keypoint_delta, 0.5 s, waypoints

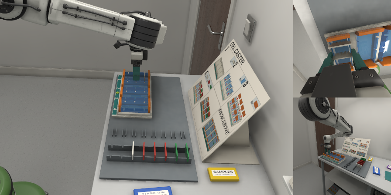R -15 656 1138, 0 100 -1, 0 -1 -100, 59. Base. Camera 707, 3 57 82, 100 -5 0

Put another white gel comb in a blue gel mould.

R500500500500501515500501485 B500500500
